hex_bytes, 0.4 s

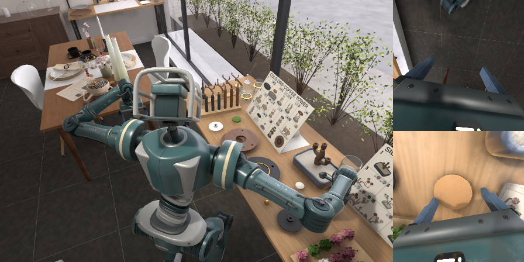R 519 1032 633, -1 100 0, 72 1 70, 102. L -381 837 1072, 0 100 1, -97 0 -25, 110. Base. Camera 1053, -4 66 75, 100 7 0

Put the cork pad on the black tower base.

8127EB76A7F47F284212A800800800800800800000800800800
